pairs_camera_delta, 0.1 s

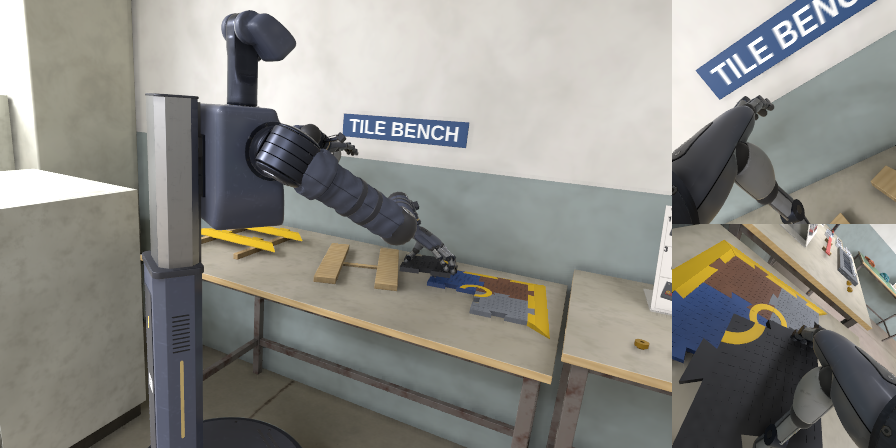R 289 136 1425, 0 96 26, 88 13 -46, 96, tips 16 -29 113, 21 118 117, 5 121 117, -12 125 109, -28 111 97. L 37 -199 1656, 32 78 54, -45 62 -64, 96, tips 15 36 107, 21 -130 107, 4 -130 109, -12 -131 104, -31 -125 83. Base. Camera 530, 6 -97 -24

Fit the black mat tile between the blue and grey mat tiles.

R: position x=+30 y=+14 z=-39 rotation rx=+0.1 ry=+3.7 rz=-0.2 thumb thumb_x=-4 thumb_y=+16 thumb_z=+7 index index_x=+0 index_y=-22 index_z=+7 middle middle_x=+0 middle_y=-15 middle_z=+4 ring ring_x=+0 ring_y=-6 ring_z=+3 | L: position x=-1 y=+0 z=-1 thumb thumb_x=+0 thumb_y=+0 thumb_z=+0 middle middle_x=+0 middle_y=+0 middle_z=+0 ring ring_x=+0 ring_y=+0 ring_z=+0 little little_x=+0 little_y=+0 little_z=+0 | base forward=+0 left=+0 turn_left=+0.0
